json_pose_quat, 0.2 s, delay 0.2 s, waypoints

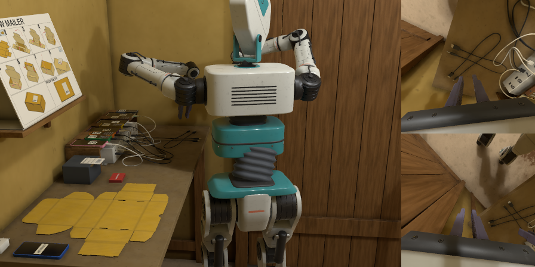R 511 -20 153, 17 8 -98, -44 90 0, 20. L 474 227 119, 35 14 -93, -36 93 0, 27. Base. Camera -1630 354 703, 95 -9 -31, -10 -99 -2
{"right": {"position": [0.511, -0.020, 0.153], "rotation": [0.092, -0.223, 0.970, 0.019], "gripper": 0.020}, "left": {"position": [0.474, 0.227, 0.119], "rotation": [0.189, -0.180, 0.965, 0.038], "gripper": 0.027}, "base": [0.000, 0.000, 0.000]}

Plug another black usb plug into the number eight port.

{"right": {"rotation": [0.094, -0.224, 0.970, 0.021]}, "left": {"position": [0.532, 0.186, 0.103], "rotation": [0.203, 0.108, 0.973, -0.024]}, "base": [0.000, 0.000, 0.001]}
